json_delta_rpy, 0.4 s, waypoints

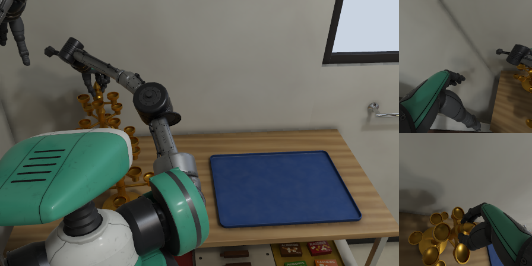R 697 -248 299, 0 -1 -100, 58 -81 1, 21, tips 16 32 124, 24 67 125, 6 68 125, -11 43 56, -22 42 51. L 479 -3 586, 11 3 -99, -95 -28 -12, 96, tips 15 12 123, 21 -106 124, 4 -106 125, -13 -107 122, -28 -104 102. Base. Camera -484 89 967, 68 -44 -58, -54 -84 1

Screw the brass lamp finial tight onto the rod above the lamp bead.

{"right": {"position": {"x": -2.0, "y": -3.1, "z": -0.3}, "rotation": {"roll": 0.1, "pitch": 0.6, "yaw": 37.9}, "grip": 0.29, "thumb": {"thumb_x": -0.1, "thumb_y": -3.9, "thumb_z": 0.3}, "index": {"index_x": 0.2, "index_y": 2.5, "index_z": 0.0}, "middle": {"middle_x": 0.0, "middle_y": 3.6, "middle_z": 0.0}, "ring": {"ring_x": 0.4, "ring_y": -0.5, "ring_z": 0.1}, "little": {"little_x": 0.8, "little_y": -0.8, "little_z": 0.9}}, "left": {"position": {"x": -1.1, "y": -1.1, "z": 0.3}}, "base": {"forward": 0.2, "left": 0.0, "turn_left": 0.0}}
